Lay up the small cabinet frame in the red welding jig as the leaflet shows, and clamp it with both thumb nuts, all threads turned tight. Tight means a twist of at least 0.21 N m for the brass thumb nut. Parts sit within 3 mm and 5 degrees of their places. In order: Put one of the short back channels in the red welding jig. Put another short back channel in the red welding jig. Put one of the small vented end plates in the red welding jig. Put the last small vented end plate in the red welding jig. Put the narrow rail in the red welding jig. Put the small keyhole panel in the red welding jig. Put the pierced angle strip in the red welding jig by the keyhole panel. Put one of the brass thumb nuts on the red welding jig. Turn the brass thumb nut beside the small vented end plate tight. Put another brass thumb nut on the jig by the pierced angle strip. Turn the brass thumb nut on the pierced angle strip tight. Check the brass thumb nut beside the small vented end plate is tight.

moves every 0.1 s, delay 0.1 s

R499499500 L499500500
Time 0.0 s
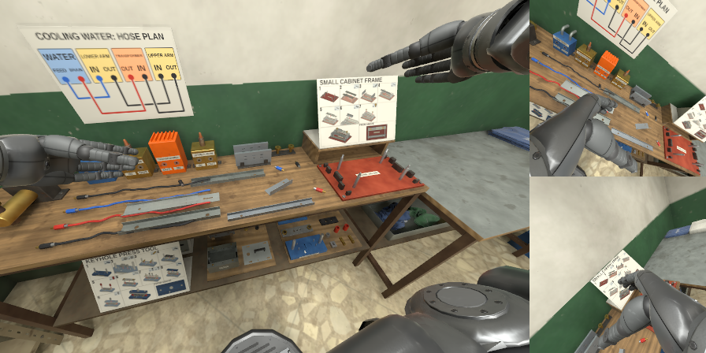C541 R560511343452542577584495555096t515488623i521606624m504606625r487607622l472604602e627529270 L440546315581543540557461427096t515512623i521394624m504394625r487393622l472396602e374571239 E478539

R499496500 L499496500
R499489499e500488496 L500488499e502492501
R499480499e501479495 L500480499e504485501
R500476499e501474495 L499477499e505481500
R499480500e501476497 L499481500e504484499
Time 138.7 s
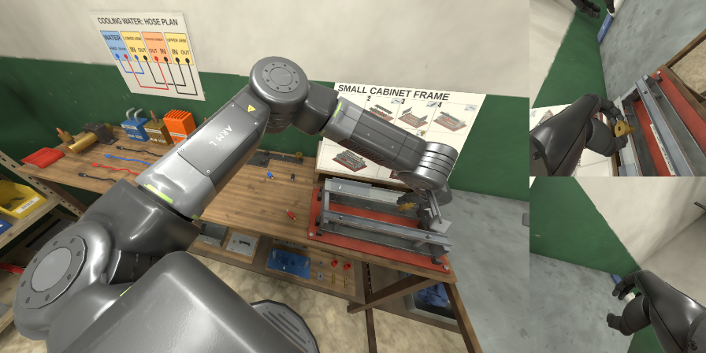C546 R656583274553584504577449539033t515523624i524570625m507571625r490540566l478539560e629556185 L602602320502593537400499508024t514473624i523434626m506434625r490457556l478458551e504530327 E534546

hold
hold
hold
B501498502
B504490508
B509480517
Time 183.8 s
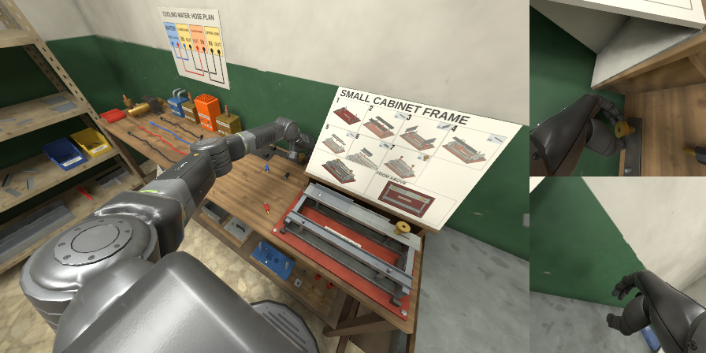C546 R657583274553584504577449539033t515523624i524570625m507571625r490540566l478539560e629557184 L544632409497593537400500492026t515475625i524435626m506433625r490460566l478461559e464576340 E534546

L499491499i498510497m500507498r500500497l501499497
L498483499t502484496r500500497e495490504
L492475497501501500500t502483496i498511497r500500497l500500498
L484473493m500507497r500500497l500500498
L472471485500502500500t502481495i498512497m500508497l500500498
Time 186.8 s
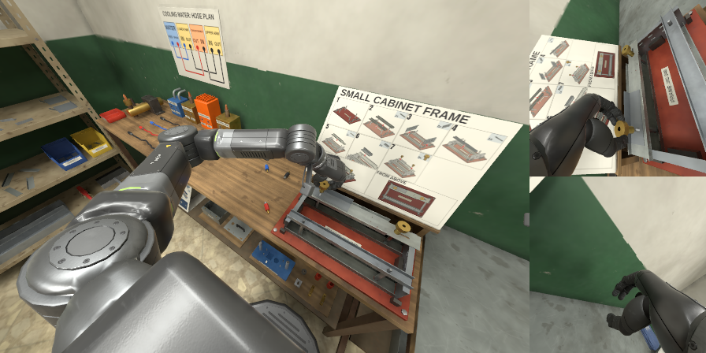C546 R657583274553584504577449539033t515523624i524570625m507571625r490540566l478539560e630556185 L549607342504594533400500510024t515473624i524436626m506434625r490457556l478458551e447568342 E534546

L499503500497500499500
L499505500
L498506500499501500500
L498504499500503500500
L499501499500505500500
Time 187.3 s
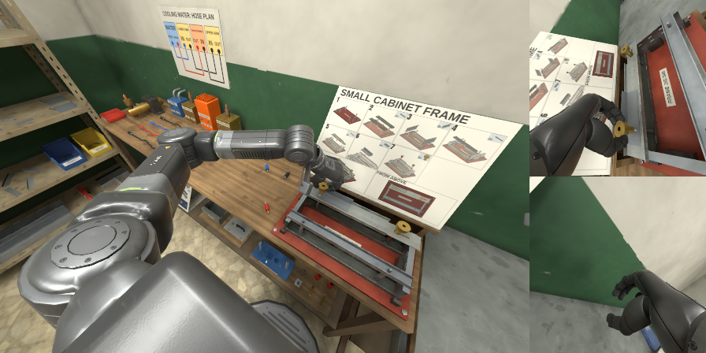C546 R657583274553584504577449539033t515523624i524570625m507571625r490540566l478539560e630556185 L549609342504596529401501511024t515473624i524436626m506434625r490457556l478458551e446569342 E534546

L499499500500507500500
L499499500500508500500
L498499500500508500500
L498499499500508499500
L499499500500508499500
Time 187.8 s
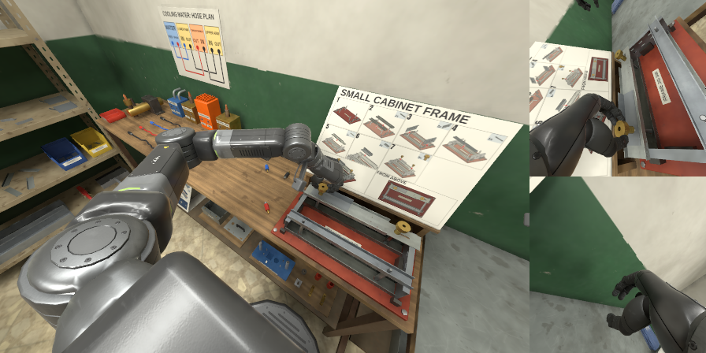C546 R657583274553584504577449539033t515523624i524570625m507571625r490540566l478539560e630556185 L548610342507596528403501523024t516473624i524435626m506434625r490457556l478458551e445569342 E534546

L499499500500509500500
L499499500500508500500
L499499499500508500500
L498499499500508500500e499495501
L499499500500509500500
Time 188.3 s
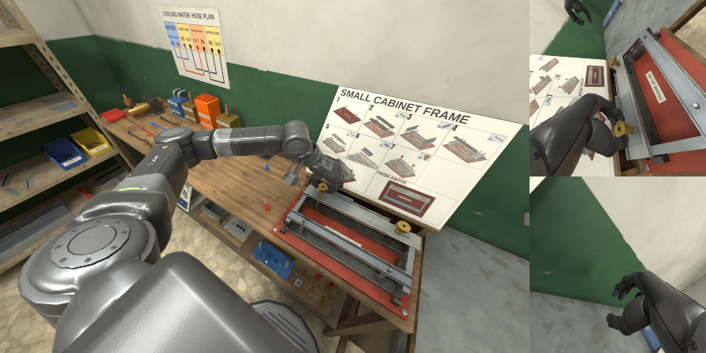C546 R657583274554584504577449539033t515523624i524570625m507571625r490540566l478539560e630556185 L549610342512596527407501537024t516474624i524435626m506434624r490457556l478458551e444569342 E534546

L499500500500508500500
L499500499500508499500
L498500500500507500500
L499500500500506500500
hold
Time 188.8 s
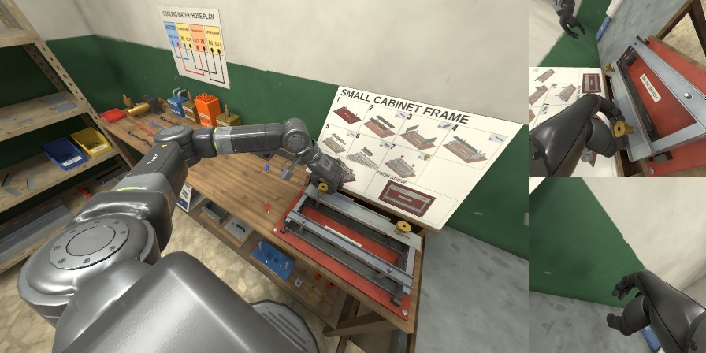C546 R657583274554584504577449539033t515523624i524570625m507571625r490540566l478539560e630556185 L548610342515596525413501549024t516473624i524435626m506434624r490457556l478458551e444568342 E534546

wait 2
Lt501489497i499507498m500504499
Lt500501500i500501500m500501500
Li500499500m500499500
Lt500501500i500498500m500498500
Lt500501500i500497500m500497500
Lt500502500i500497500m500497500
Lt500508499i500490499m500492500r500500503l501502502
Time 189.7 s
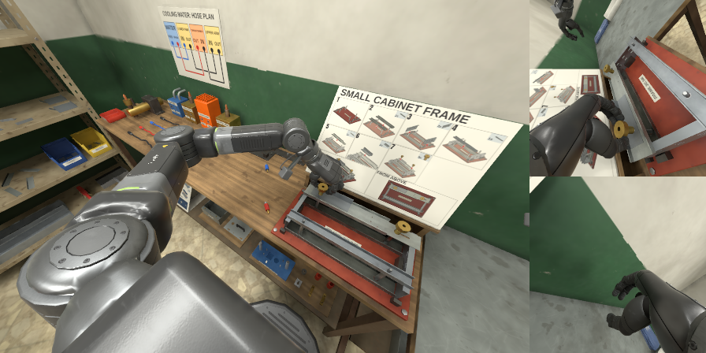C546 R657583274554584504577449539033t515523624i524570625m507571625r490540566l478539560e630556185 L548610342516596525414501550030t515477624i524432626m506431625r490457556l478458551e444568342 E534546

Lt500507500i499491499r500501504l500501503
Lt500504500r501503504l500502506
Lr500501505l500501504
L499499500499501501500
L499499500497501502500i500501500r500500504l501500502
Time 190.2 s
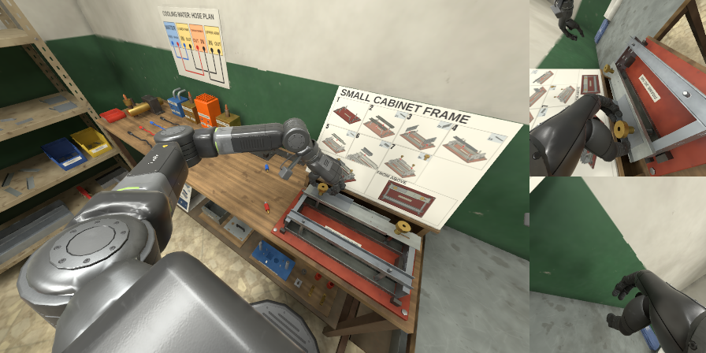C546 R657583274553584504577449539033t515523624i524570625m507571625r490540566l478539560e630556185 L548610342515596524414501550045t515483624i523423625m506424625r490460562l478461557e444568342 E534546

L500498500494500504500r500500502
L500498501491500506500r500500502
L500497502488500507500l500500501
L500498503487500508500l500500501
L501498502489500507500
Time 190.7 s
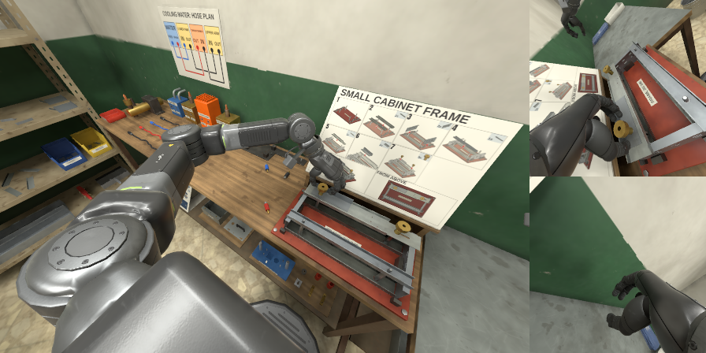C546 R657583274554584504577449539033t515523624i524570625m507571625r490540566l478539560e630556185 L548610342507599510414501551044t515483624i523424625m506424625r490459565l479461559e449568343 E534546

L500498501492500505500
L499498500495500503500
L499498499
hold
hold
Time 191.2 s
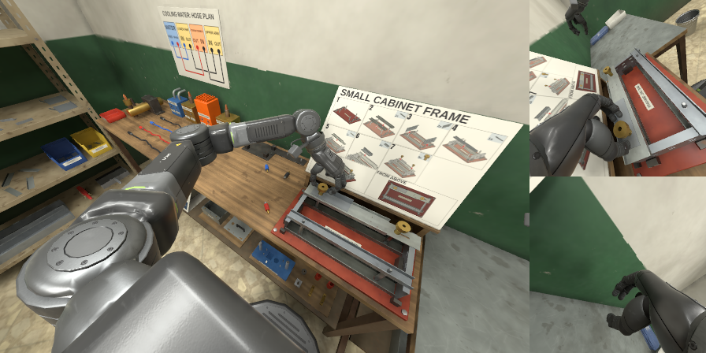C546 R657583274553584504577449539033t515523624i524570625m507571625r490540566l478539560e630556184 L549610342500600500414500551044t515483624i523424625m506424625r490459566l478461559e454568343 E534546

hold
L512500501
L525500502501500500500
L528500497
L522499490t500496500
L512499482t501493500m500500501
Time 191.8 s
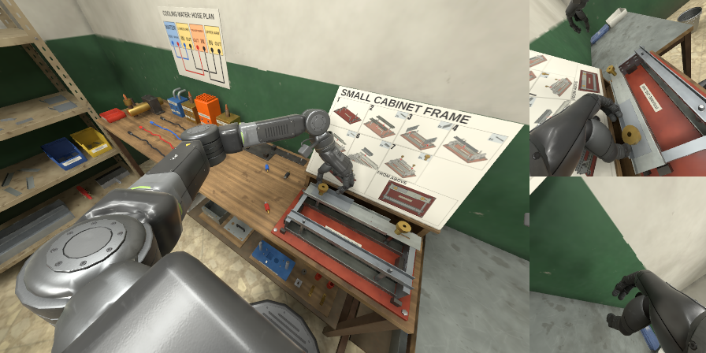C546 R657583274554584504577449539033t515523624i524570625m507571625r490540566l478539560e630556184 L556610343499600500414499551050t514489624i523424625m506424625r490459566l478461559e462568343 E534546

L503499478t504492500e499498500
L491499479t506493500
L482500485t509497500
L477501496
L478501507t505505501
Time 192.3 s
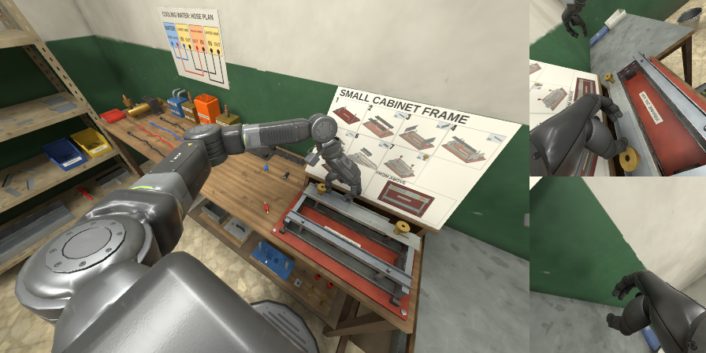C546 R656583274553584504577449538033t515523624i524570625m507571625r490540566l478539560e629556185 L557610335500600501414499551037t514476623i523424625m506424626r490459566l478461559e461568343 E534546

L485500517t501507501
L494501522t498510501
L505501521t493511501
L514500516t489509501
L520499506t487501500
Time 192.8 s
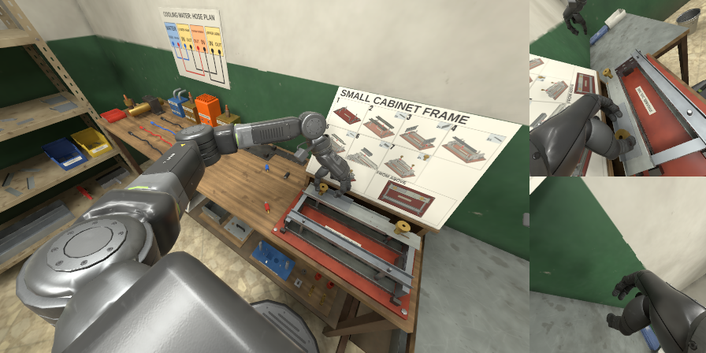C546 R657583274554584504577449539033t515523624i524570625m507571625r490540566l478539560e630557185 L553610341499600500414499551047t527486624i523424625m506424626r490459566l478461559e458568344 E534546

L521499494t489494500
L514499483t493490500
L504498478t498489500
L490499480t503491500e488498501
L481500486t506495500
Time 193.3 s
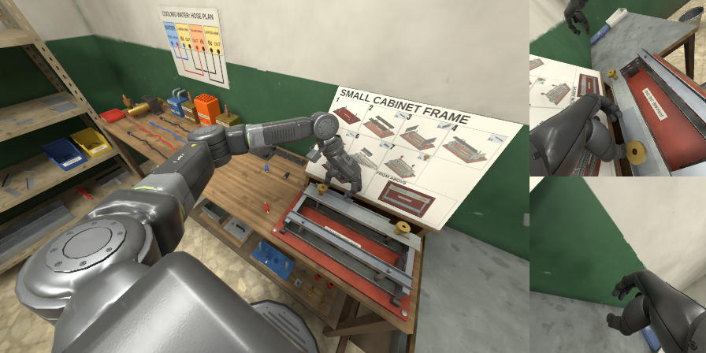C546 R656583274553584504577449539033t515523624i524570625m507571625r490540566l478539560e629556184 L559610338500600501414499551046t507485624i523424625m506424626r490459566l478461559e464568342 E534546

L477500497t507500500
L478501507t508505501
L484501516t506511502
L492501522500499500500t503518503
L503502523t496521503
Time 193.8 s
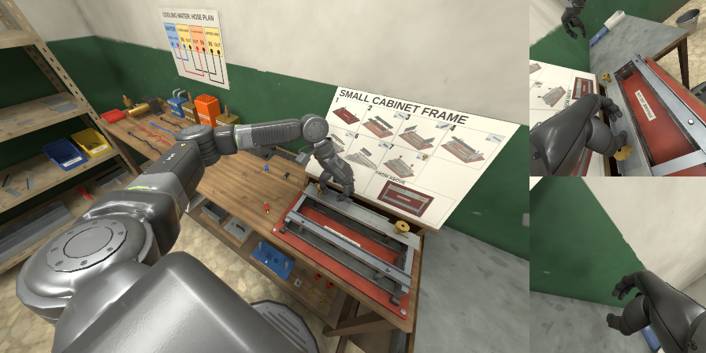C546 R656583274553584504577449538033t515523624i524570625m507571625r490540566l478539560e629557185 L552610337500600500414500551029t521468622i523424625m506424626r490459566l478461559e457568344 E534546

L512502520t491522503
L518502511t486519502
L520502501t483508500
L516500487t487495500
L506499479t487487500
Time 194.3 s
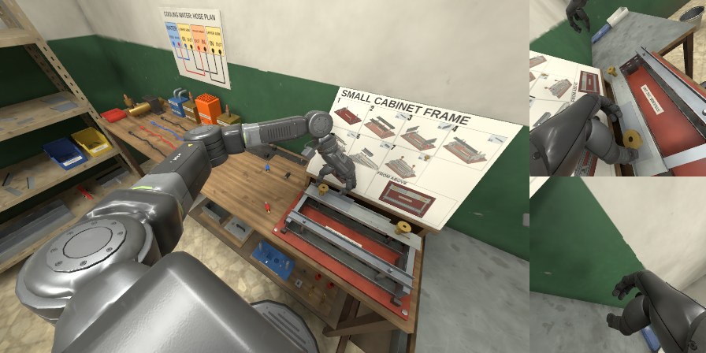C546 R657583274554584504577449539033t515523624i524570625m507571625r490540566l478539560e630557184 L558611342500600501414499550063t520501624i523424625m506424626r490459566l478461559e464568343 E534546

L494499476t494484500
L484499481t503482500e483497502
L479499492t512484501e480499501
L477500502t518492502e481501500
L481500511t521501503e488500500
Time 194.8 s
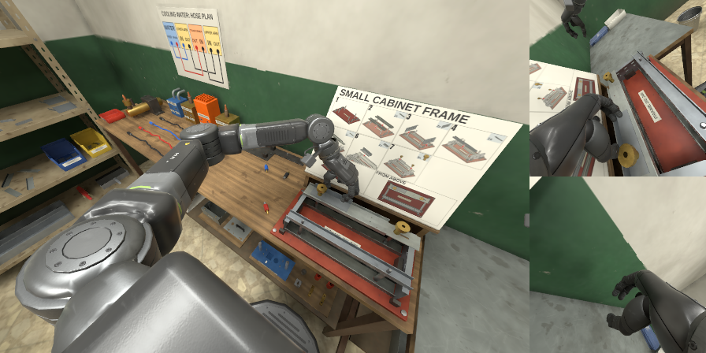C546 R656583273553584504577449539033t515523624i524570625m507571625r490540566l478539560e629556184 L555610336501600502414500552037t495476620i523424625m506424626r490459566l478461559e458568343 E534546

L488500517t521512505
L498500520t516522506
L508502518t509528506
L515505509t503531505
L515506499t498534505
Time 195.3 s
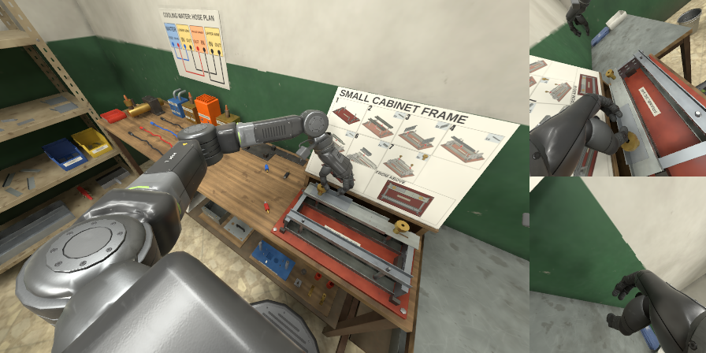C546 R656583274554584504577449538033t515523624i524570625m507571625r490540566l478539560e630557186 L555609342501600500414501551024t525463620i523424625m506424626r490459566l478461559e460568344 E534546

L508507489t497533503
L500508483t495528501
L496509481t493523500
L495508483t492518499
L495507490t494514499
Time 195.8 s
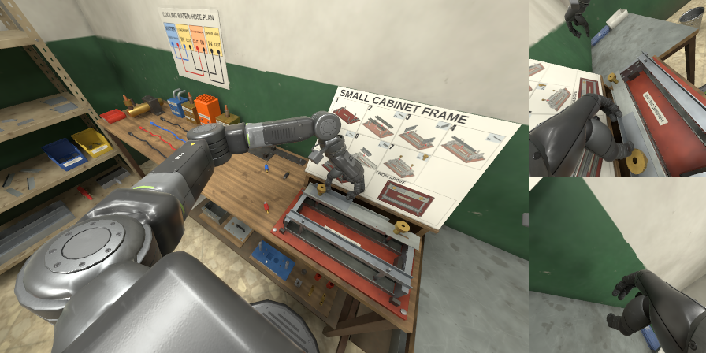C546 R656584274553584504577449539033t515523624i524570625m507571625r490540566l478539560e629557185 L560609336500600501414500551050t518489624i523424625m506424626r490459566l478461559e464567343 E534546

Lt497510499
Lt500506500
L496504501t501504500
Lt502502500
Lt502500500
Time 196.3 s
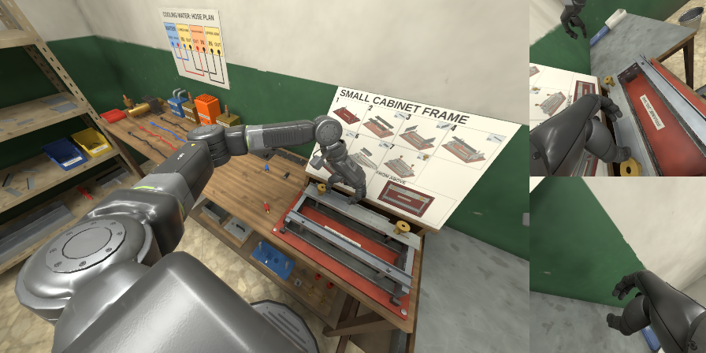C546 R656583274553584504577449539033t515523624i524570625m507571625r490540566l478539560e629557185 L560610333500600501414499551054t512493625i523424625m506424626r490459566l478461559e464568343 E534546

Lt502499500
Lt501498500
Lt501497500
Lt501497500
L494499501t501495500
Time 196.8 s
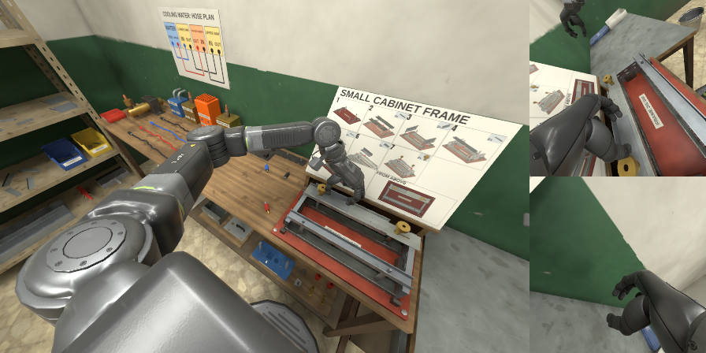C546 R657583274553584504577449539033t515523624i524570625m507571625r490540566l478539560e629556185 L560611333500600501414500551049t515488625i523424625m506424626r490459566l478461559e464569343 E534546

L484499504t500495500
L476498509
L477499514e479497501
L484499519
L495500523t495509501
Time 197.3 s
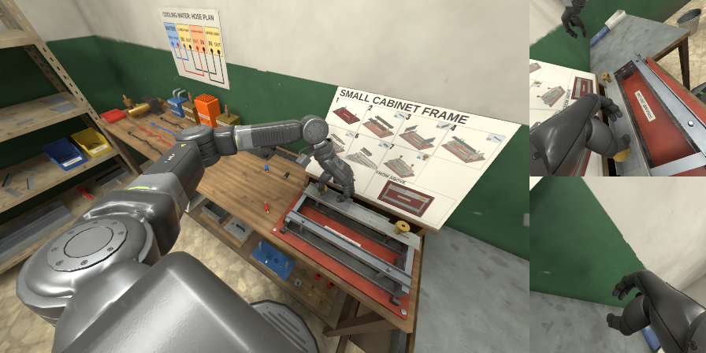C546 R657583274553584504577449538033t515523624i524570625m507571625r490540566l478539560e629556185 L552610336500600500414500551037t521475624i523424625m506424626r490459566l478461559e457568344 E534546

L506500522t491510500
L517499516t488507500
L522499505t487499499
L520499492t493495499
L512499482t497494499
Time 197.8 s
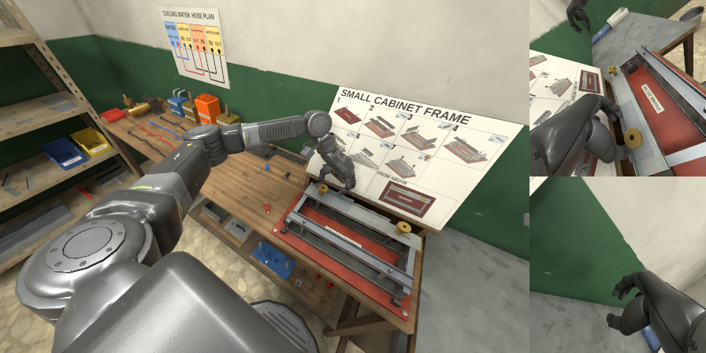C546 R657583274554584504577449539033t515523624i524570625m507571625r490540566l478539560e630556184 L557611342500600500414500550050t510489624i523424625m506424626r490459566l478461559e462568342 E534546

L500498479t501495500
L490498481t504496501
L481500488t507498501
L478500497t510502502
L479501509t509507502e483497501
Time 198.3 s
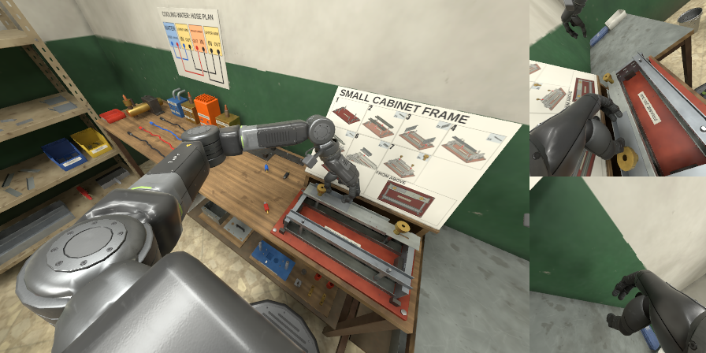C546 R656583274553584504577449538033t515523624i524570625m507571625r490540566l478539560e629556185 L556610335501600501414500551035t509474623i523424625m506424626r490459566l478461559e460569343 E534546

L484501517t507513502
L493502523t502518502
L502501526t495519502
L506501525t492517501
L507499520t488507500
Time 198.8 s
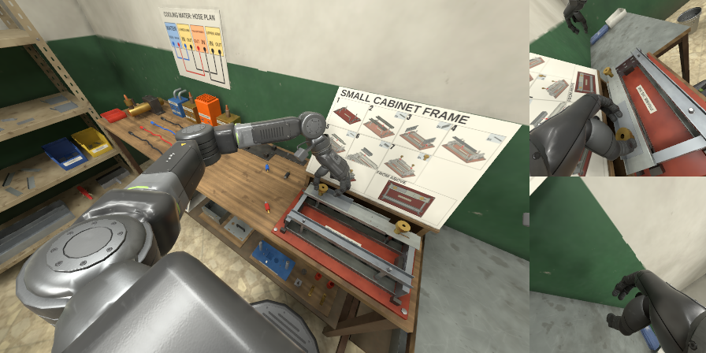C546 R657583274554584504577449539033t515523624i524570625m507571625r490540566l478539560e630557185 L553611343500600501414500550050t523489625i523424625m506424626r490459566l478461559e458568344 E534546

L504500509t494498500
Lt497493500
Lt499492500
hold
L499499500
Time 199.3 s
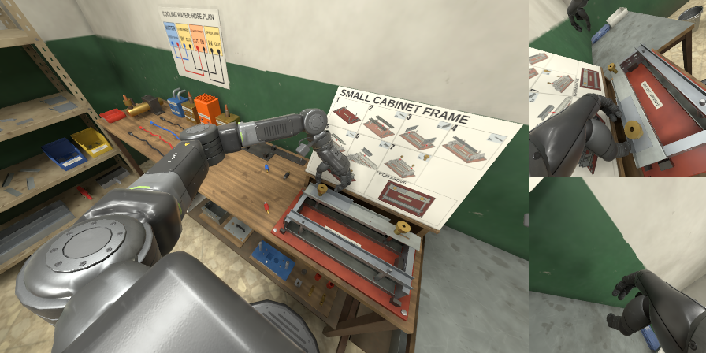C546 R657583274553584504577449538033t515523624i524570625m507571625r490540566l478539560e629556185 L554611346500600501414500551046t515485625i523424625m506424626r490459566l478461559e460568343 E534546

L506499494
L515500486
L516499479
L509499477
L498499478t504497500
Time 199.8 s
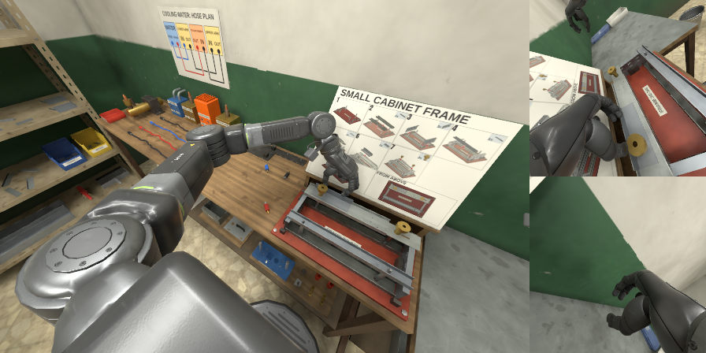C546 R657583274553584504577449539033t515523624i524570625m507571625r490540566l478539560e629556184 L559611341500600501414500551046t510485624i523424625m506424626r490459566l478461559e463568342 E534546

L487499480t507497500
L479500489t509500500e480499501
L475500500t508504500e479497501
L476501507t505507501
L478501508t501510501
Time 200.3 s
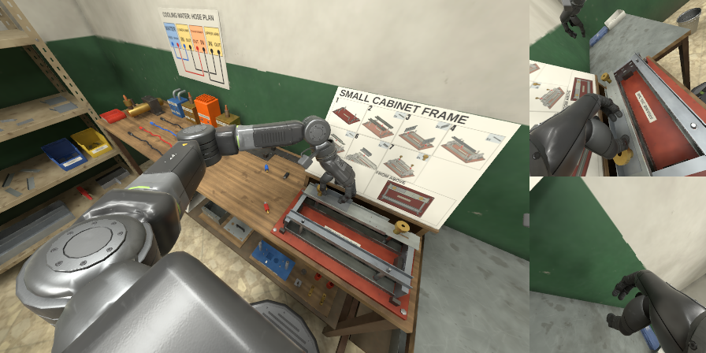C546 R656583274554584504577449538033t515523624i524570625m507571625r490540566l478539560e629557185 L553611335500600501414500551038t519477623i523424625m506424626r490459566l478461559e458568344 E534546

L486500504t499508501
Lt497502500
L498498499t496499500
Lt497498500
hold
